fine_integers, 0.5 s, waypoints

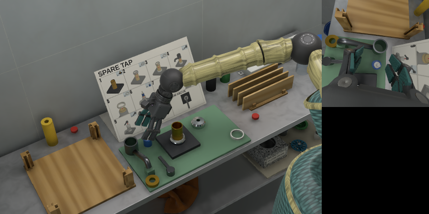R 695 325 116, 2 50 -87, 100 -5 0, 70. Camera -526 696 1390, 69 -25 -67, -38 -92 -5
69536,32494,11551,-19787,-18808,-5266,7002

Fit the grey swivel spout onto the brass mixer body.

70899,39129,10225,-18151,-19605,-5330,7002
